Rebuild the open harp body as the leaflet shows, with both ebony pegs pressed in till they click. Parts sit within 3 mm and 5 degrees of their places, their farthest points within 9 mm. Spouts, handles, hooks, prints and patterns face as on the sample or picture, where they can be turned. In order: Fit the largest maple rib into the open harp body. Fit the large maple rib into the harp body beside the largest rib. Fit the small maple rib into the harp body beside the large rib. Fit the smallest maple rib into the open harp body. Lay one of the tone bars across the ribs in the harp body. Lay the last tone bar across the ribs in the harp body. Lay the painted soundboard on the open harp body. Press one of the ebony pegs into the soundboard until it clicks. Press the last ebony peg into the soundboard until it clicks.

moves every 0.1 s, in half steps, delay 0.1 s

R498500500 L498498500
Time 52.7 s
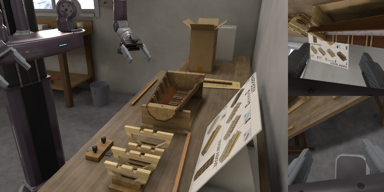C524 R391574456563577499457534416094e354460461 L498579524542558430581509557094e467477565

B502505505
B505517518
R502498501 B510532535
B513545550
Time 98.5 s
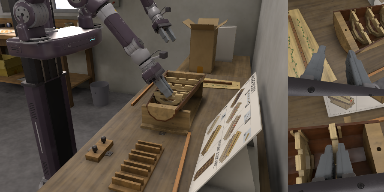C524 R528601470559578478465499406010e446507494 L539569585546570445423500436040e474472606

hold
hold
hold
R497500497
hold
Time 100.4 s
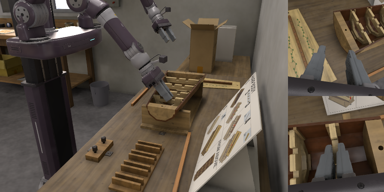C524 R528605469559578478465499406010e445511493 L539569585546570445423500436040e474472606

R496506501
R496508501
R498508499
R498506499
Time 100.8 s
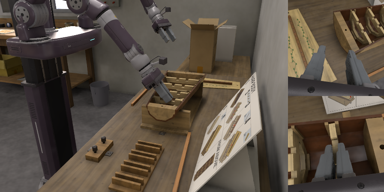C524 R528606469559578478465499406010e445513493 L539569585546570445423500436040e474472606

R498504499500498500520
hold
R498500499500500500500
R498498500
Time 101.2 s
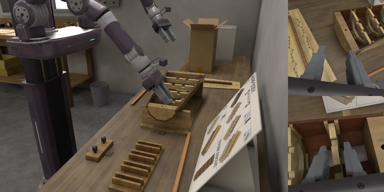C524 R528608469559578478466499406030e445514493 L539569585546570445423500436040e474472606

hold
hold
hold
R496472499 L485512491502510500500
R495444495 L474530480504520501500
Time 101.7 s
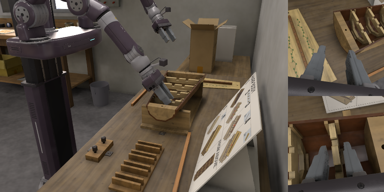C524 R528608469559578478466499406030e446514493 L539569585546570445423500436040e474472606

R482422484500494498500 L462546472507528502500
R466418469499486496500 L455552468509532502500
R449424453501478494500 L452556464510536500500
R440434441501474494500 L450556465510536500500
